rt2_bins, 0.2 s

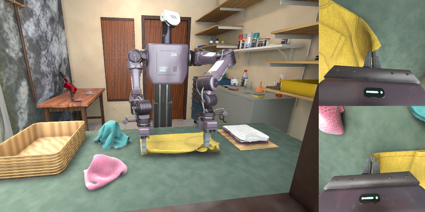R 539 -196 37, 12 -1 -99, -99 1 -12, 3. L 597 95 76, 12 0 -99, 99 -1 12, 3. Base. Camera 1250 -227 453, -95 14 -27, 15 99 0

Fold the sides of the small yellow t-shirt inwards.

0 123 127 134 128 120 128 253 116 128 142 127 118 128 254 128 128 128
